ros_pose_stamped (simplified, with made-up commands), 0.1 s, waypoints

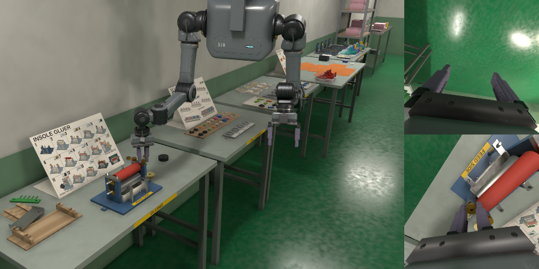R 423 -339 156, 0 0 -100, 61 -79 0, 23. L 417 279 328, 34 8 -94, 2 100 10, 94. Base. Camera 1787 349 908, -89 -26 -38, -29 96 2
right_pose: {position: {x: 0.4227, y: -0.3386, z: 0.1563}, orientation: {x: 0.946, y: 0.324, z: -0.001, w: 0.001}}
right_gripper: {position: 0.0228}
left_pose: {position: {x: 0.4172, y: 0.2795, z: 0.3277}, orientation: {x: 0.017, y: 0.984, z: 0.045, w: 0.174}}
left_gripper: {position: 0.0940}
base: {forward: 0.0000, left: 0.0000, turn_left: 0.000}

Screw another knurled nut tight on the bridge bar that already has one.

right_pose: {position: {x: 0.4228, y: -0.3386, z: 0.1543}, orientation: {x: 0.998, y: -0.066, z: 0.001, w: 0.001}}
right_gripper: {position: 0.0104}
left_pose: {position: {x: 0.4170, y: 0.2792, z: 0.3278}, orientation: {x: 0.017, y: 0.984, z: 0.045, w: 0.174}}
base: {forward: -0.0005, left: 0.0010, turn_left: 0.000}
